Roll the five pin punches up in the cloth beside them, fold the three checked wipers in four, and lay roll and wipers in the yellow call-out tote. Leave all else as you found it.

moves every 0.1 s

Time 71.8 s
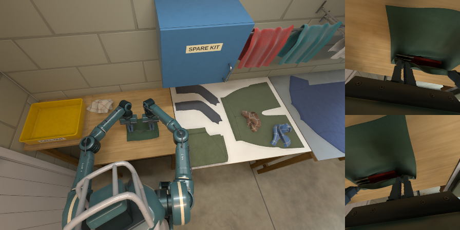C560 R466761363503592460600500509008e513705328 L430761360503592461600500509008e390708316

hold
hold
hold
hold
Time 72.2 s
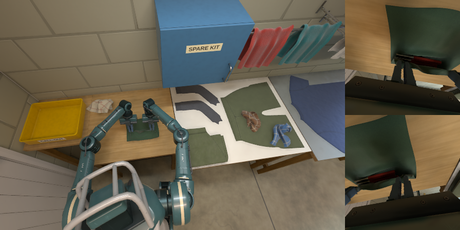C560 R466760363503592461600500509008e514705328 L430760360503592461600500509008e390708316

R501505503 L499505503
R502510506 L497510505
R501513507501500500500 L498512506501500500500
R499511506502500500500 L499511506502500500500
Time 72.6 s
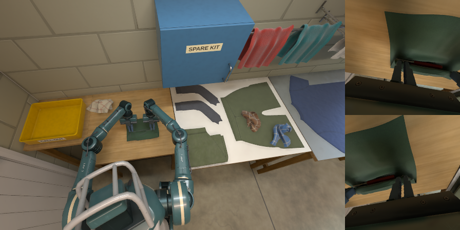C560 R467765366503592462600500509008e512707328 L429764362503592462600500509008e392709316

R499507503 L500507504
L500503501501500500500
hold
hold
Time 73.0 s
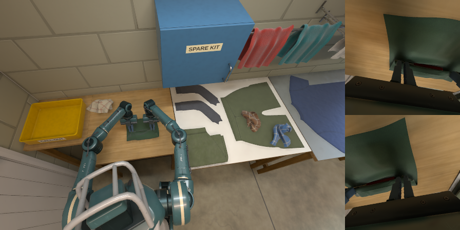C560 R466766366504593463600500510008e511707328 L429766362503593463600500509008e392710316

hold
hold
R503500501500500500509 L498499500500500500509
R505500501500500500526 L495500500500500500526
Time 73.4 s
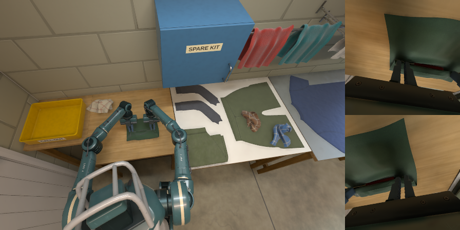C560 R467766366503593463600500509015e511707328 L428766363503593463600500509014e392710316

R506500501 L494500500
R505500501501500500516 L495500500501500500517
R504498506507500500500 L495498505507500501500
R501496510513500501500 L495497510513500502500
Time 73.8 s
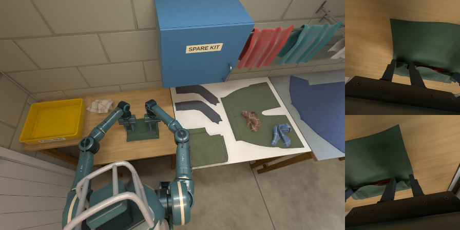C560 R469765368503595469600499510036e515707328 L426765364503595469600500509036e388710316

R500495512516500502500 L496495511515500502500
R500494513516500502500 L496494512516500501500
R498492515514500502500 L496492514514500501500
R495489517513500502503 L495490516513500501503
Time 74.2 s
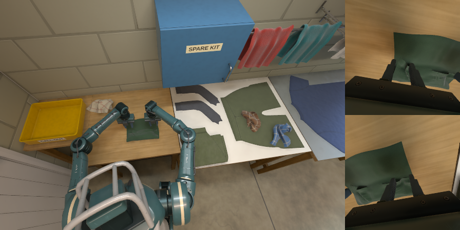C560 R469763373501599489600500510036e523703328 L424763369501599489600500509036e379708314

R494488519512500501500 L495489516512500501500e491490498
R494488518512500501500 L495488516512500501500e491488498
R493488518512500501500 L496488517512500501500e492491497
R494489517511500501500 L495489515511500501500
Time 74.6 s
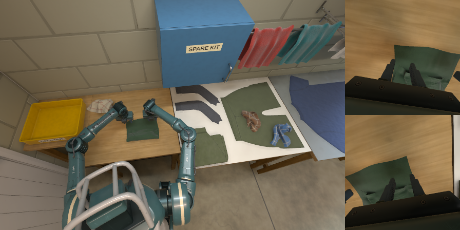C560 R466758381500600507600499509039e523700328 L423758376499600507600500509039e376704313

R496492511507500501500 L497492509507500501500
L499498503
hold
R500500500
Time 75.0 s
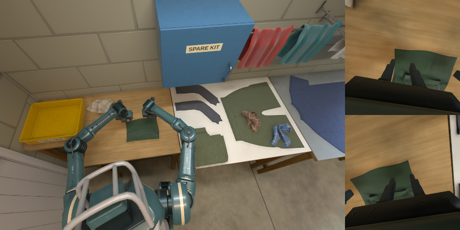C560 R465756384499599514600500509039e523699328 L422756379499599514600500509039e375703313

R499501501501500500497 L500502500500500500497
R499509505 L499509504501500500497
R499518510501500500500 L499518509
R498522512 L498522511501500500500
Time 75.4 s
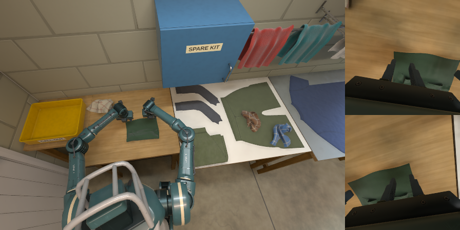C560 R465761387499599515600500509036e521701328 L421761381498599514600500509036e376705313

R499522512502500500500 L498522510502500500500
R498521512 L498521510
R499521512501500501500 L499520509502500500500
R499515508501500501500 L499515506
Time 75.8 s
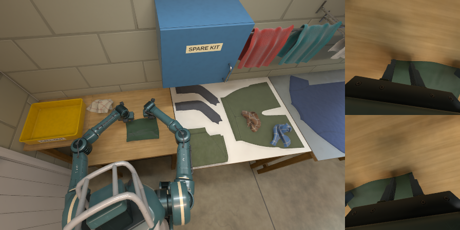C560 R465770392498599516600500509036e516706328 L421770385499599517600500509036e379710314

R500509503 L499509502
R500505500 L500505500
R500505499500500500492 L501505500500500500492
R499503500 L501503500
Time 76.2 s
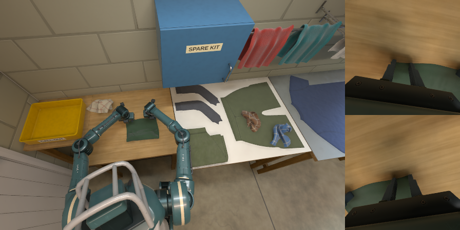C560 R464772392498598517600500509028e516707328 L421772385498598517600500509030e379711314

R497503499500500500490 L502502500500500500490
R496503499 L503502500500500500491
R496503499500500500492 L504502500500500500490
R496503500 L504502501
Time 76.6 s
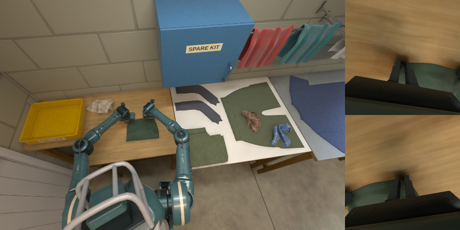C560 R463772392498598518600500509013e515707328 L422772385498598518600500509014e380711314

R497503500499500500495 L503502501499500500493
R497503499 L503502500
R498503499500500500495 L502502500
R497503499
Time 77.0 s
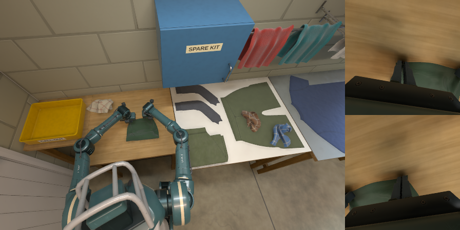C560 R462772392499598518600499509002e514707328 L423772386498599517600500509007e381711314

L502502501
hold
R499503500
hold
hold
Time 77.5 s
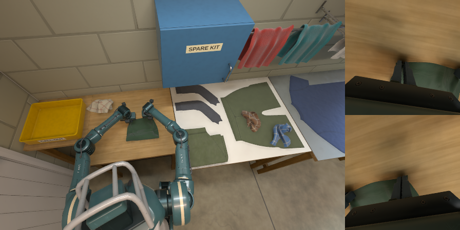C560 R462772392499598518600499509002e513707328 L423772386498599517600500509007e382711314

R500498499 L500497499
R500493498 L500492499
R500487497501500500500 L500487498501500500500
R501485496 L500486497502500500500
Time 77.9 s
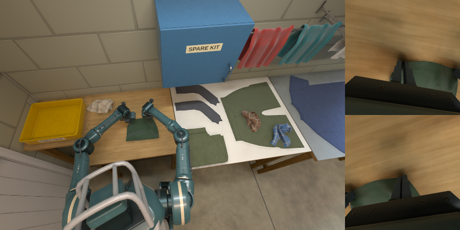C560 R462769391499598518600500509002e515706328 L423769385498598517600500509007e381710314

R501490498501500500500 L500491498e494491499
Le498493500
hold
L500499500
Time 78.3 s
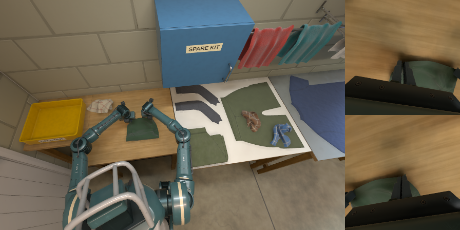C560 R462766391499598519600499509002e516705328 L423767385498598519600500509007e379708314

hold
hold
hold
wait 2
R501487493502500501500 L501488494502500501500
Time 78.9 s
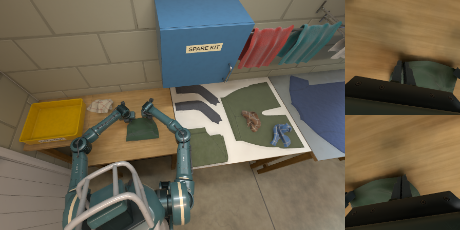C560 R462766391499598519600500509002e516705328 L424766384498598519600500509007e379707314

R502474486504500501500e523481498 L502476487504500501500
R503467479506500501500 L503471481506500500500
R503469475506500500500 L503473477507500500500
R504474471506500500500 L503477473507500501500
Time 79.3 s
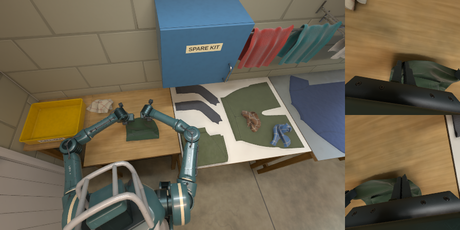C560 R463753381498596528600500509002e527696327 L425754376498596528600500509007e370702311

R505477467506500501500 L504478469507500501500
R505483463506500501500 L504484465506500501500
R505490462507500501500 L504491464506499501500
R505499462508500501500 L505498464507499501500
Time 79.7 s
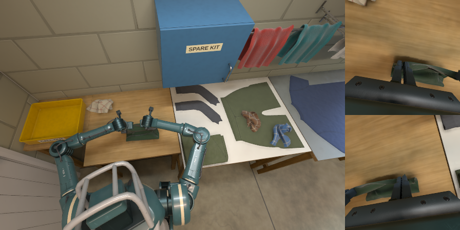C560 R465746365496592539600500510002e538691323 L427748360496592538600500510007e361699307

R505505462508500501500 L505504465508500501500
R504511466507500500500 L504510468508500501500
R503517469506500500500 L503515471507500501500
R503523474506500501500 L503520475506500501500
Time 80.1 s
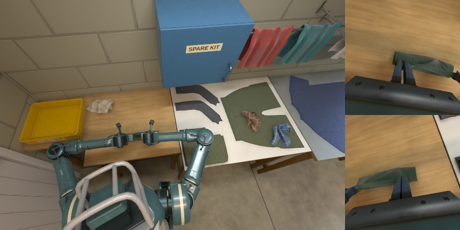C560 R467751351496588548600500510002e544692321 L428752348495588548600500510007e357701304

R503524479506500501500 L503520481506500501500
R502515487 L502514489
R500505495501500500500
hold
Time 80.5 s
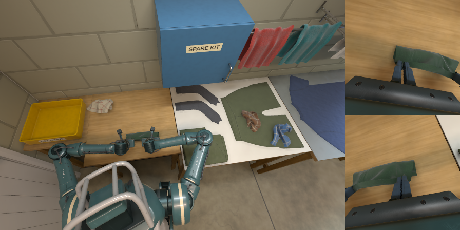C560 R467757345495585553600500510002e544696322 L429757342495585553600500510007e357705304

hold
hold
R501507498502500500500 L500507496502500500500
R501515495504500500500 L500515493504500500500
R501519494505500501500e496509502 L500519493505500501500e502509501
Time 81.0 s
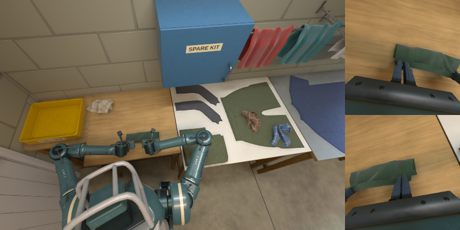C560 R468761345495583555600500510002e543698322 L429761341495583555600500509007e357707304

R501518495505500501500 L500518495505500501500e502508501
R501517498504500500500 L500517497504500500500
R500515500504500500500 L500515499504500500500
R499509501 L500510500
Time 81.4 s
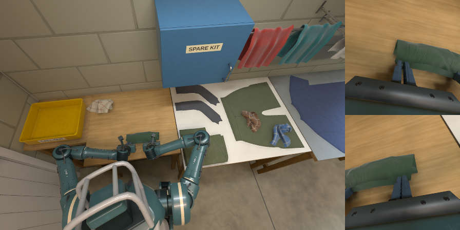C560 R468768343494579561600500509002e542702323 L429768340494579561600500510007e358711304

hold
hold
hold
hold
